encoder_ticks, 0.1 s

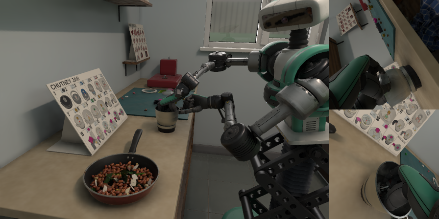R joints 95 31 -98 102 47 -85 89, 546 -73 856, -2 -9 -100, 97 -23 0, 26, tips 15 18 124, 15 76 125, 6 43 73, -10 40 65, -21 39 61. L joints 53 11 -83 110 -28 -81 -4, 482 -100 891, 87 40 -30, -42 91 0, 12, tips 14 -28 124, 15 -65 125, 7 -45 63, -10 -43 56, -22 -41 51. Torso joints 215. Base. Camera 394 934 1244, 15 -94 -32, -98 -17 3
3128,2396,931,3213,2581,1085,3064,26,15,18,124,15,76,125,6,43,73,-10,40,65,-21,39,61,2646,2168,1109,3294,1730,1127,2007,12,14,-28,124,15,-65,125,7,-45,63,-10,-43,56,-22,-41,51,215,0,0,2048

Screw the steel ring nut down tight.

3137,2495,918,3266,2601,1306,2782,27,15,17,124,15,75,125,6,44,76,-10,40,65,-21,39,62,2646,2169,1110,3295,1728,1126,2008,0,20,-64,108,22,-30,109,7,-44,63,-11,-43,56,-22,-41,51,215,0,0,2048
